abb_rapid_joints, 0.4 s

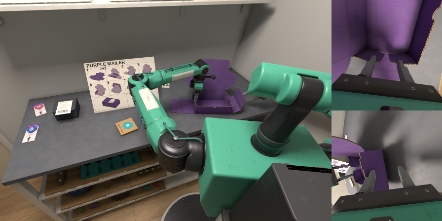R joints 81 55 -83 92 -64 56 -152, 666 -218 86, 20 68 -71, 6 -73 -68, 57. L joints 90 31 -87 92 89 -93 -27, 627 123 85, 2 0 -100, -100 -5 -2, 54. Torso joints 508. Base. Camera -259 271 747, 74 3 -67, 8 -100 4
T_ROB_R: MoveAbsJ [81.3,54.6,-82.5,92.0,-64.4,56.1,-151.5], vmax, fine, tool0;
T_ROB_R: g_MoveTo 56.9;
T_ROB_L: MoveAbsJ [90.3,30.6,-86.6,91.5,89.3,-93.1,-26.5], vmax, fine, tool0;
T_ROB_L: g_MoveTo 53.9;
Set_torso [508.4];
Set_base [0.0,0.0,0.0];

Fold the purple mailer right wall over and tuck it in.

T_ROB_R: MoveAbsJ [80.1,54.8,-82.1,91.6,-63.2,54.8,-152.6], vmax, fine, tool0;
T_ROB_L: MoveAbsJ [89.3,30.5,-87.1,91.2,89.0,-92.3,-26.7], vmax, fine, tool0;
T_ROB_L: g_MoveTo 55.4;
Set_torso [507.2];
